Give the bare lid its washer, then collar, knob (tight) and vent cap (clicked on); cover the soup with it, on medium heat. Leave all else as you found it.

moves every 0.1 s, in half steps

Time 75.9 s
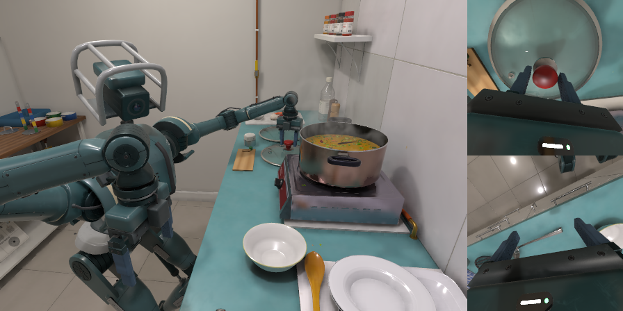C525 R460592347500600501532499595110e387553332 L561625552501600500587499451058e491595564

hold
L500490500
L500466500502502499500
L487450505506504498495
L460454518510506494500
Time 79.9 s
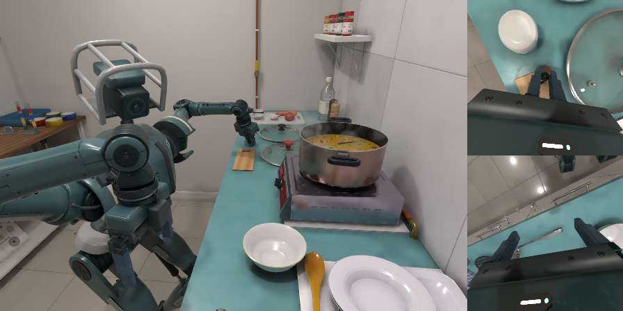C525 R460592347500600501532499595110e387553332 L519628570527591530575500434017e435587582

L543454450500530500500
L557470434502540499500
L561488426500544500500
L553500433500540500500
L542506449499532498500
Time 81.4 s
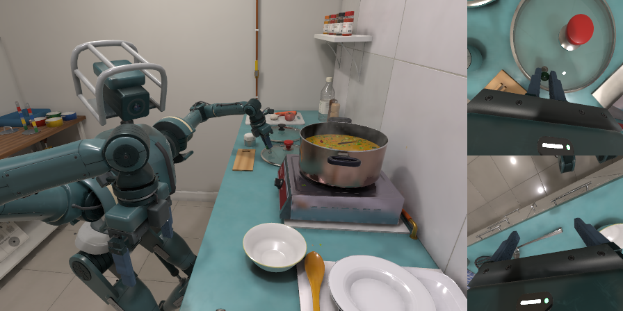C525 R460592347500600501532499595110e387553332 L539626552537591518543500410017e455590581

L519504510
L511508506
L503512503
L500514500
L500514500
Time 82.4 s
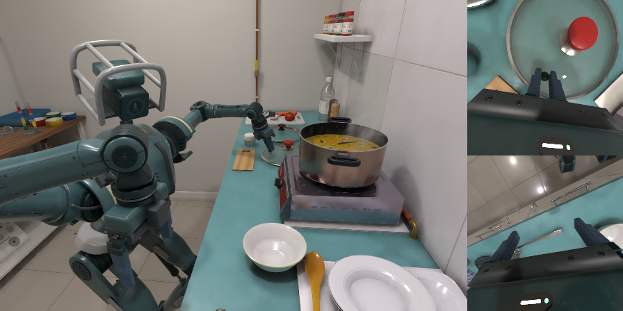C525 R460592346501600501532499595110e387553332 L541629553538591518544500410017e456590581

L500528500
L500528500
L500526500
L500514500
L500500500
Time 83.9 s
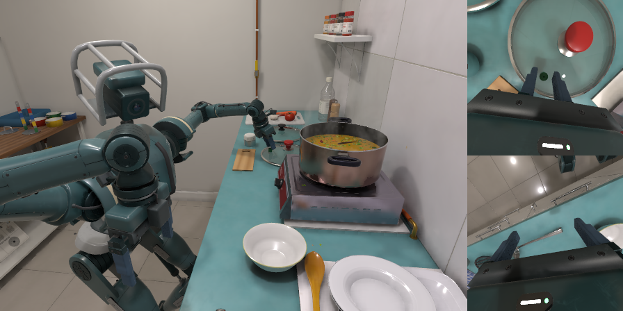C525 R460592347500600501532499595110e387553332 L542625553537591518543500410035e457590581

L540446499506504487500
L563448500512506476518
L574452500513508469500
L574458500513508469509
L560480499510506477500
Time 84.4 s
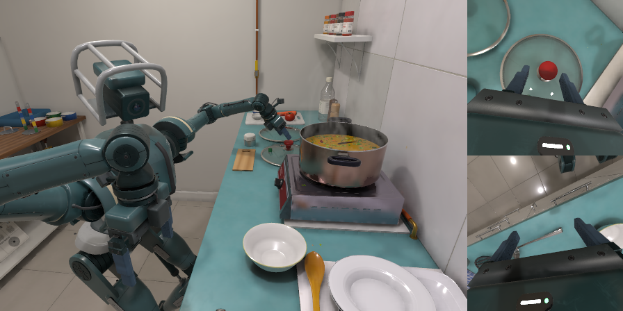C525 R460592347500600501532499595110e387553332 L559613553558578523537500407061e465591578

L545502499507504484500
L524516501
L506520500501502497500
L500514500
hold
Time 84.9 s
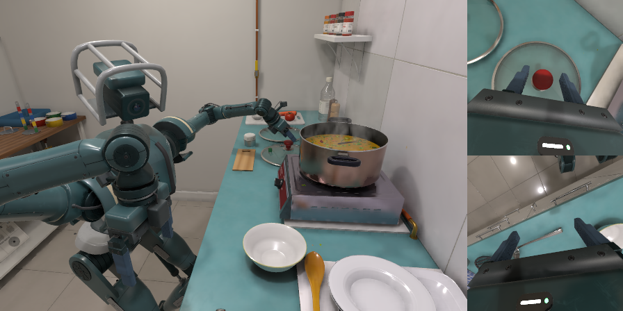C525 R460592347500600501532499595110e387553332 L563616553562575524536500407061e467592578

hold
hold
L498508501501500497500
L496518502501498497497
L496526502
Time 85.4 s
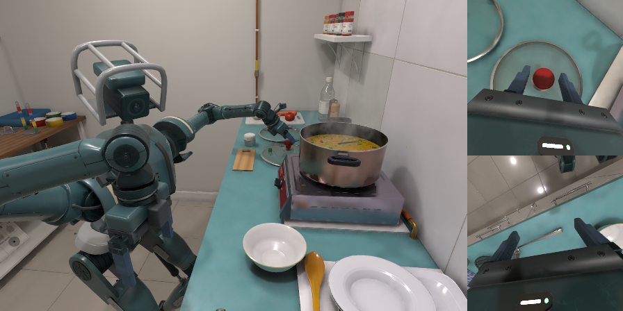C525 R460592347500600501532499595110e387553332 L563619553563574525536500407058e465592578

L498526501
L498522501
L500514500
L500508500
L500504500500500500497
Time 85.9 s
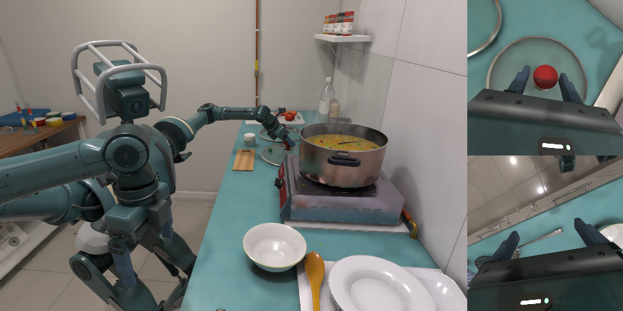C525 R460592347500600501532499595110e387553332 L563623553563574525536500407058e464592579

L500500500500500500497
L500500500500500500460
L500500500500500500460
L500500500500500500460
L500500500500500500490
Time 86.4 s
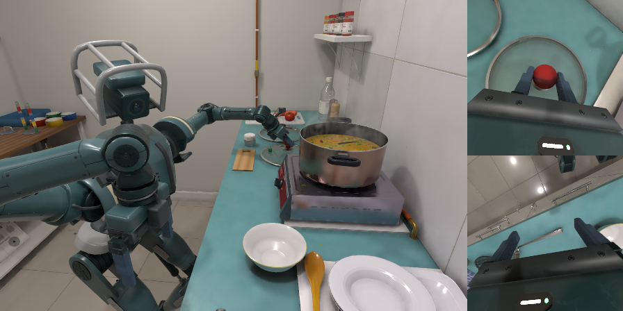C525 R460592347500600501532499595110e387553332 L563623553563574525536500407044e464592579

L500500500500500500490
L500500500500500500490
hold
hold
hold
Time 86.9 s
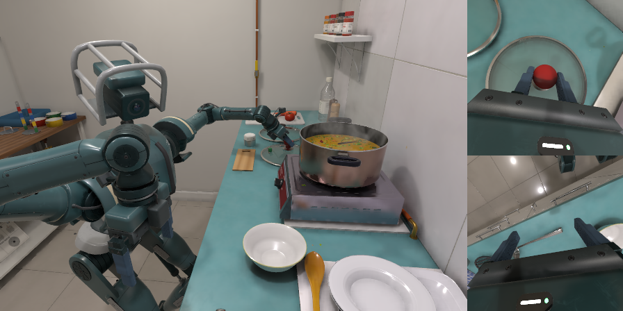C525 R460592347500600501532499595110e387553332 L563623553563574525536500407044e464592579

hold
L500474500500504500500
L499444498501506502500
L499408498500508500500
L498390496499512498500
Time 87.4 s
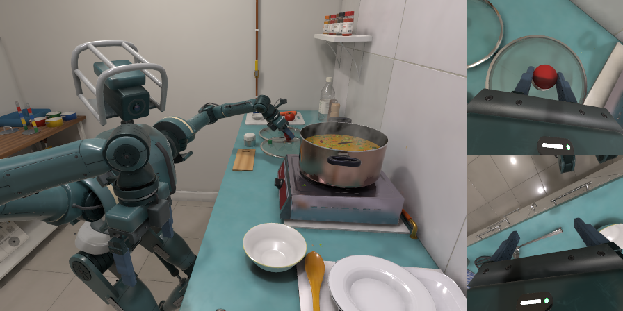C525 R460592347500600501532499595110e387553332 L563610553563575521531500405044e466592578

L499386498499512498500
L501388497500512500500
L500390496500512500500e545494478
L500390494499512498500e552482473
L503392486499512498500e554478467
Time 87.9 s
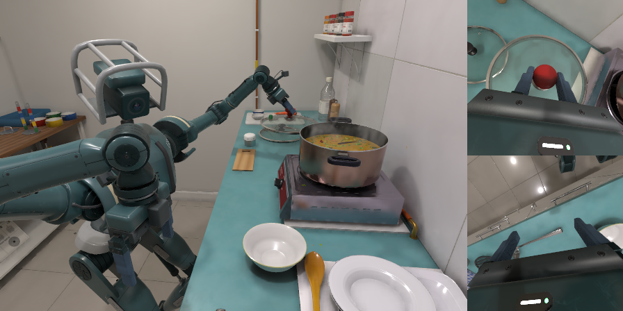C525 R460592347500600501532499595110e387553332 L563583552564576514521500402044e477590573

L507396474500514500500
L511400457500514500500
L513410443500514500500e553450449
L518422426499516498500e539442452
L519436413498518496500e523442461
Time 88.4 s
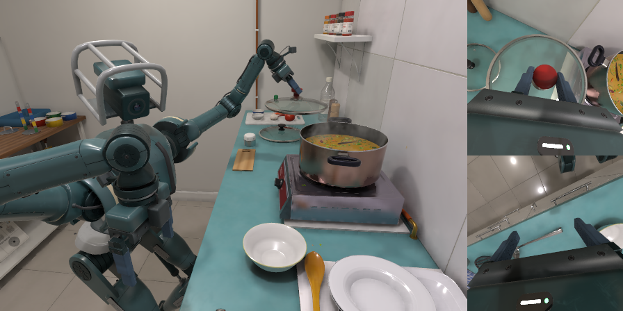C525 R460592347500600501532499595110e387553332 L566557537564577504506500400044e493578559

L522452405501518497500e523450456
L522464400501516497500e526464453
L524478395499516498500e531474449
L526486393499516498500e530480447
L525494397499514498500e528484448
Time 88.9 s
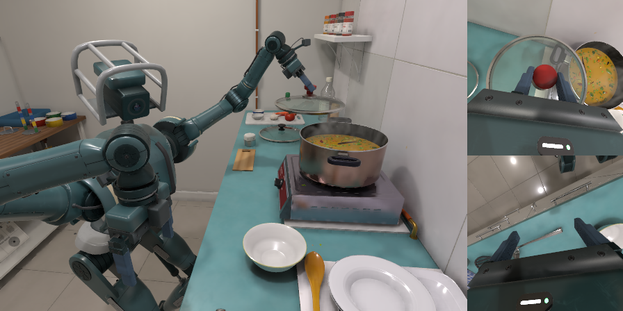C525 R460592347500600501532499595110e387553332 L573551509565576494490500400044e500568546

L524496395499514498500e526488446
L523496396499514498500e524486443
L524496393499512498500
L524496393501512497500
L523498396501514497500
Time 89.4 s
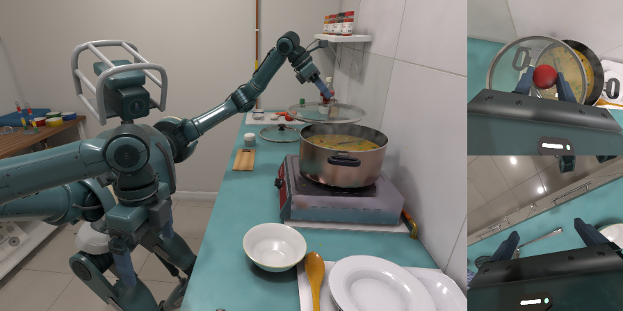C525 R460592347500600501532499595110e387553332 L580551480565575486478500402044e507564529

L523498396499514498500
L522498400500512500500
L518498411500512500500
L515498429499510498500
L509500458499506498500
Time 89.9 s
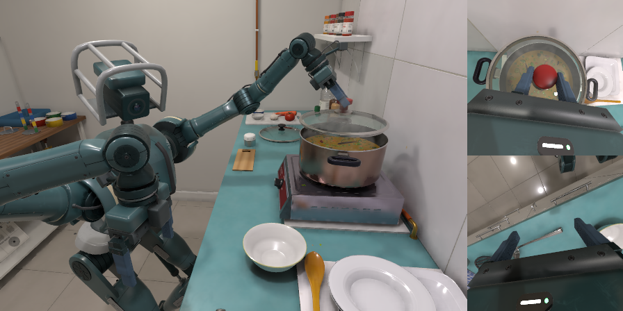C525 R460592347500600501532499595110e387553332 L585552458563575479468500405044e510560509

L504504479
hold
L499498498
hold
hold
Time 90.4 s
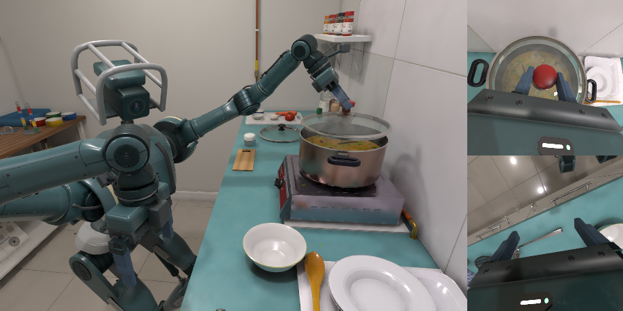C525 R460592347500600501532499595110e387553332 L586553455563575479468500405044e510561507

hold
hold
hold
L496494502499500498500
hold
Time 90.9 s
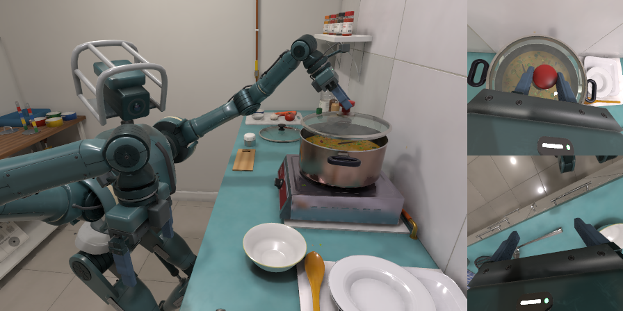C525 R460592347500600501532499595110e387553332 L586553455563575478468500405044e510561507

hold
L497496499
hold
hold
L498504501498500496500
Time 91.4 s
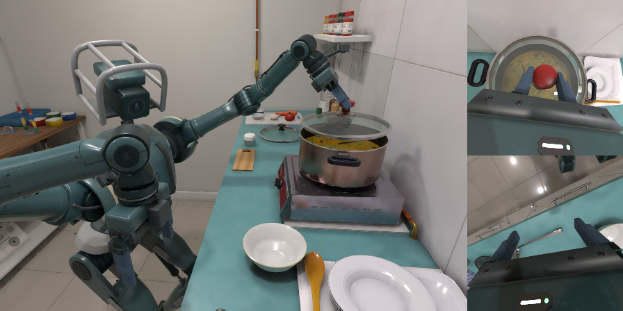C525 R460592347500600501532499595110e387553332 L585553455563574478468500405044e510561507

L498512501497500493500
L500520504497500493500
L499520503497500493500
L496516502
L494512500e500506515
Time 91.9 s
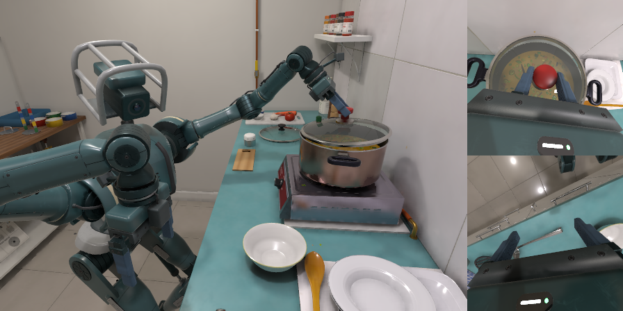C525 R460592347500600501532499595110e387553332 L585559455567570477468500405044e512567514

L492504501
L493498503
L491496504
hold
L494500502503500501500
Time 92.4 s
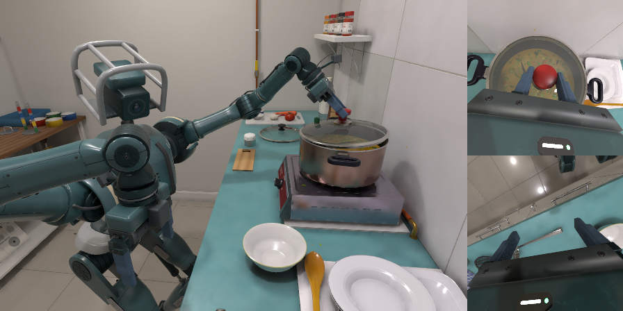C525 R460592347500600501532499595110e387553332 L584560456567570476467499405044e512567516

L496504502503500503500
L498506501502500506500
L500508500503500507500
L498508501502500506500
L499506503502500506500
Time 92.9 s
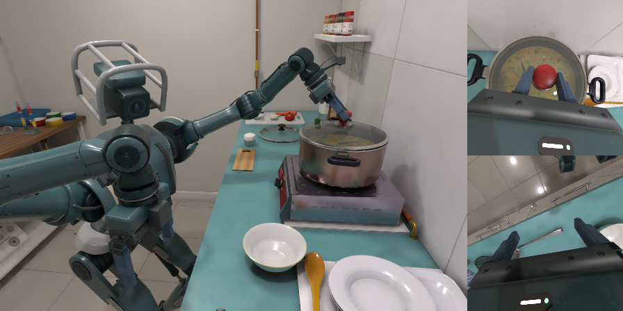C525 R460592346500600501532499595110e387553332 L585562455564573478467500406044e512567514

L499506503
L499508503501500502513
hold
hold
hold
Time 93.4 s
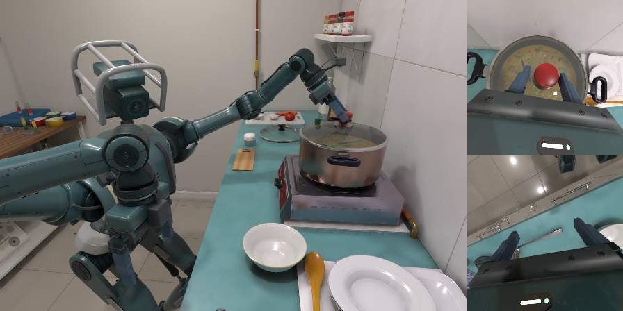C525 R460592347500600501532499595110e387553332 L585563456563574478467500405057e512567514

hold
hold
hold
hold
L501502497
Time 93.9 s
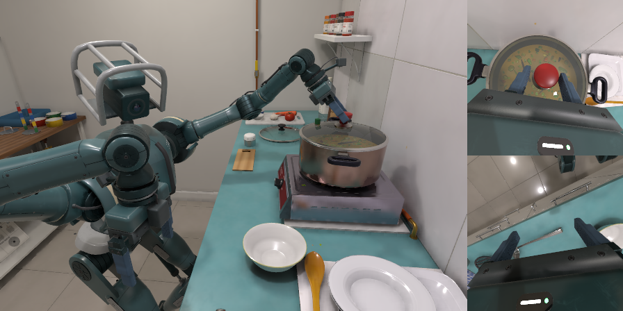C525 R460592347500600501532499595110e387553332 L585563455563574478467500405057e512567514

L501504497
L502502499
hold
hold
hold
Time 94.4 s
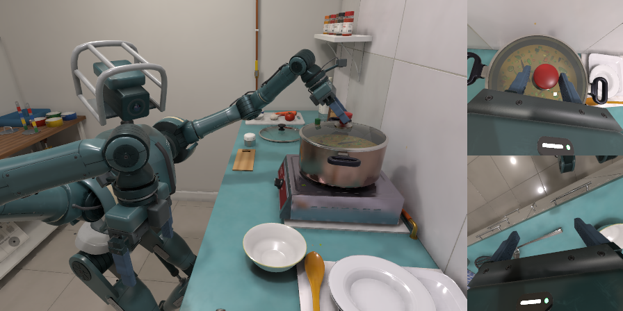C525 R460592347500600501532499595110e387553332 L585563455563574478467500405057e512568514

L479484506
L454468514
L424470526500498500500
L406486534500496500500
L398498537499496498500
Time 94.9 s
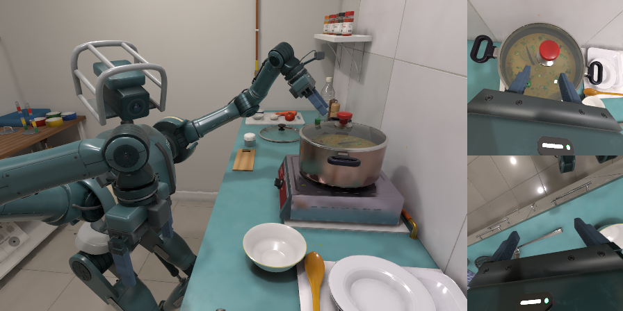C525 R460592347500600501532499595110e387553332 L568558461564574479469500405057e511567523

L396502536e481504566
L394506536498496501500e468488571
L398512535498496501500e459478570
L400528530500496500500e458484567
L407544520500494500500e464494555
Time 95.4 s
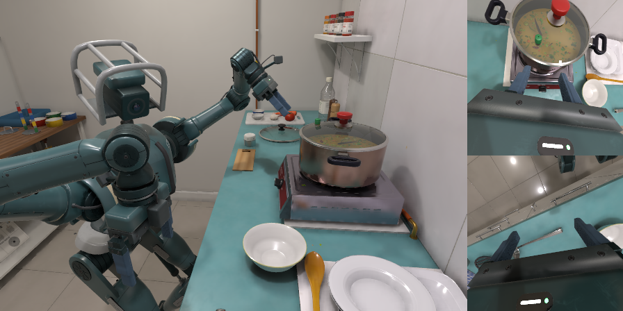C525 R460592347500600501532499595110e387553332 L540562470566572480472499404057e502565541

L425568507497490499500e479510539
L446590494495488498500
L470602484496488500500
L487606477497490499500
L495608476497490497500
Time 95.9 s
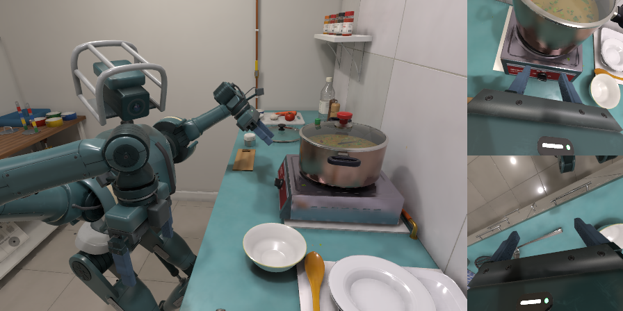C525 R460592347500600501532499595110e387553332 L530587467570570485482496402057e501571547

L496608480496490495500
L498608486497492497500
L499604492497494499500e512536493
L500590496497496499500
L499574498499496498500
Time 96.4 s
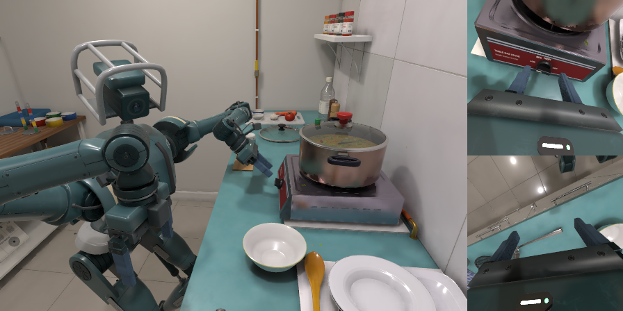C525 R460592347500600501532499595110e387553332 L529612464573567487488494401057e505581545

L500552500499498498500
L500530500
L500514500
L500504500
hold
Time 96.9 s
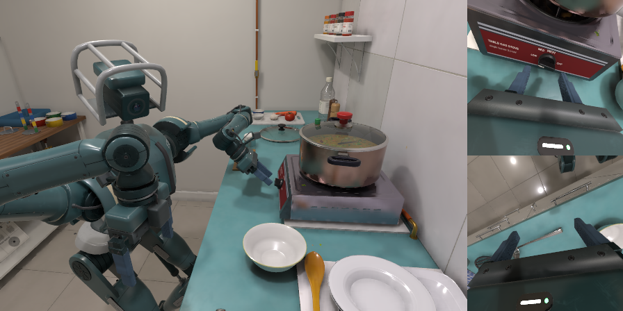C525 R460592347500600501532499595110e387553332 L529621464573567487489494401057e506585544

L500498500500498500500
hold
L500500500
hold
hold
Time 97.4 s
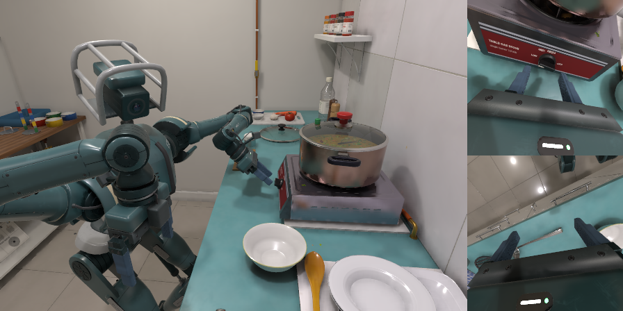C525 R460592347500600501532499595110e387553332 L529620464574567488490494401057e507585544

L512506497496498502500
L524514495494496502500
L530516494496496502500
L530512494
L524510495
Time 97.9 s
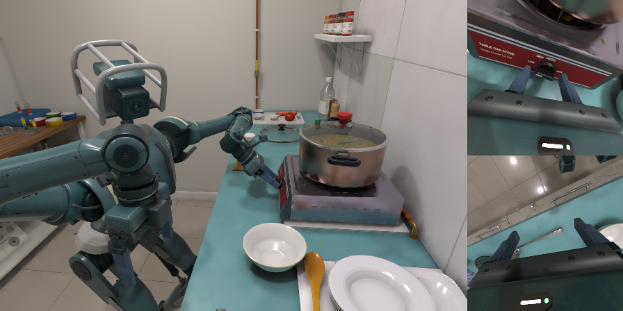C525 R460592347500600501532499595110e387553332 L536624463573567488492491401057e507587544

L516506498
hold
hold
L500502500497500499492
hold
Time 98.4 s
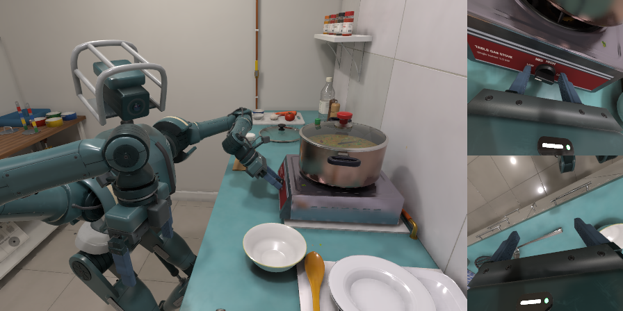C525 R460592347500600501532499595110e387553332 L537624463573567488492490401055e507588544

L500500500500500500500
L500498500500500500492
L500498500500500500500
L500500500500500500492
hold
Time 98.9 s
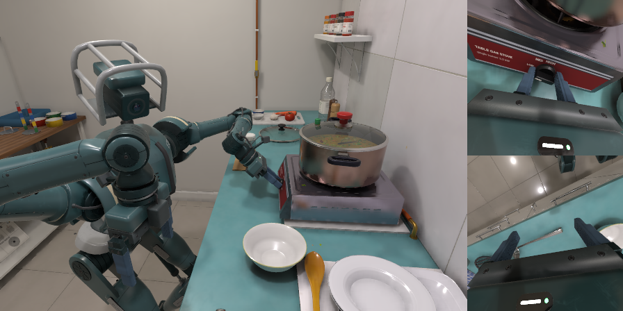C525 R460592347500600501532499595110e387553332 L537624463573567487492490401040e507588544

hold
hold
L500500500500500500492
hold
hold
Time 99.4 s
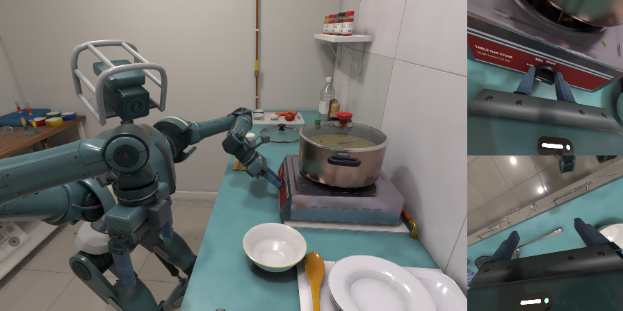C525 R460592347500600501532499595110e387553332 L537624463573567487492490401039e507588544

L500500500514506498500
L499500498529512497500
L499500498537514496500
L499500498537516496500
L499500498535514497500
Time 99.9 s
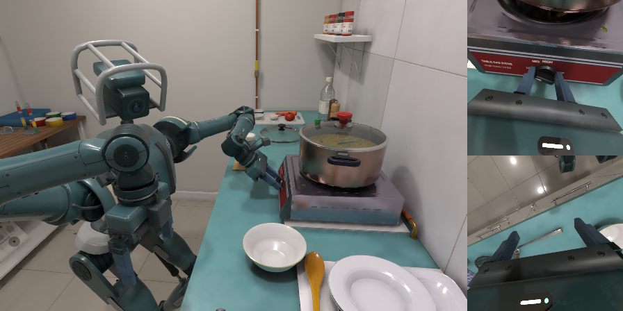C525 R460592347500600501532499595110e387553332 L537624463574567495482513402039e509586539

L499500498535514497500
L499500498537514496500
L499500498537514496500e511476468
L499500498535514497500
L499500498535514497500
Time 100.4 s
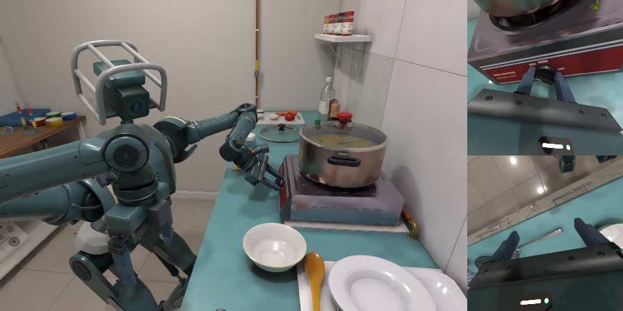C525 R460592347500600501532499595110e387553332 L537624463577563507470546416039e511581533

L499500498527510498500
L499500498518508497500
L499500498510504498500
hold
hold
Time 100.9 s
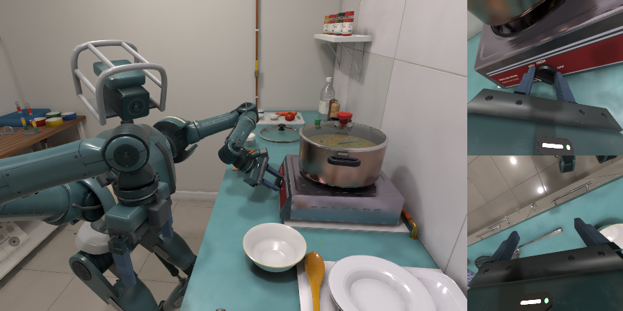C525 R460592347500600501532499595110e387553332 L537624463578561510467555423039e512579529

L499500498502500499519
L495498498504500498500
L478492498e500480485
L458480502e495460483
L437454504e487432484
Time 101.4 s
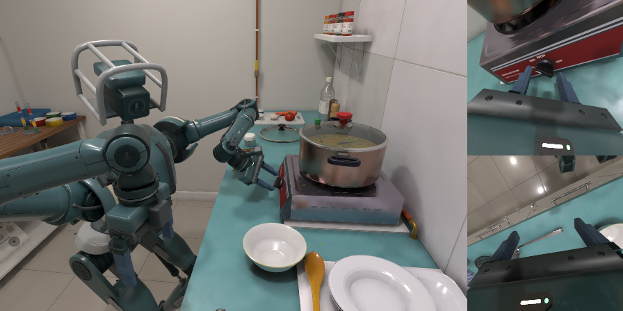C525 R460592347500600501532499595110e387553332 L533622463579561510467556424050e512575528

L447440507e476420488
L463436504e468416496
L476436503e462422502
L486450502e465442505
L494468500e476466505
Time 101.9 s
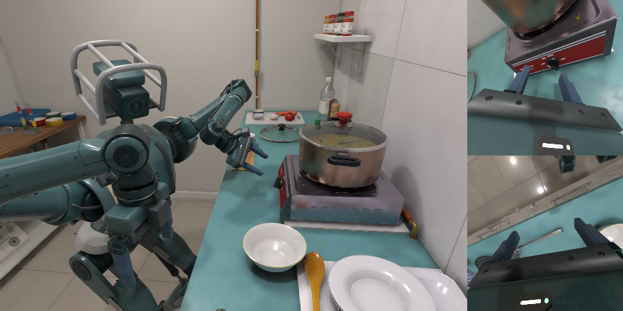C525 R460592347500600501532499595110e387553332 L523606464579560511467556424058e503555527

L498486501e488486503
hold
L500500500
hold
hold
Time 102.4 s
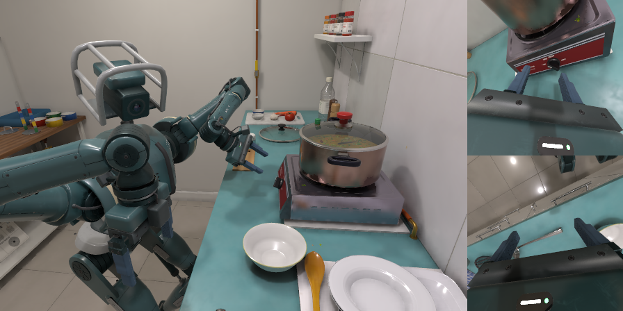C525 R460592347500600501532499595110e387553332 L523605464579561511467556424058e502553528

hold
hold
hold
hold
hold
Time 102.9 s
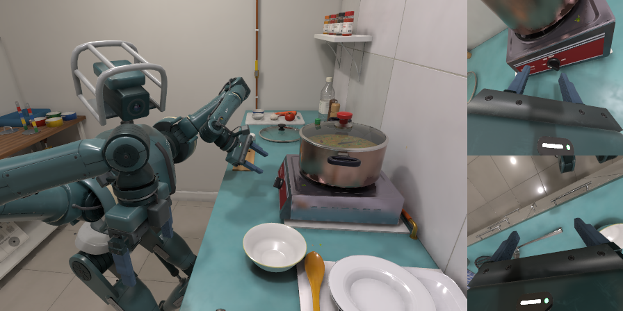C525 R460592347500600501532499595110e387553332 L523605464579561511467556424058e502553528

hold
hold
hold
hold
hold
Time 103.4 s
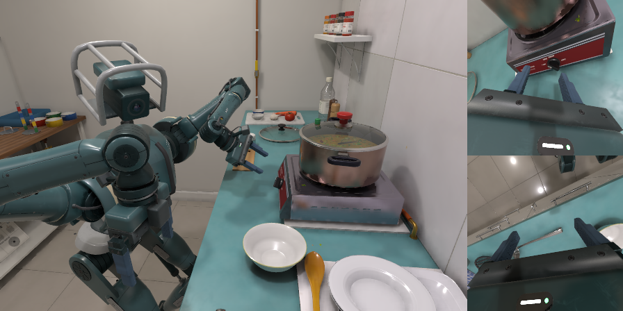C525 R460592347500600501532499595110e387553332 L523605464579561511467556424058e502553528

done
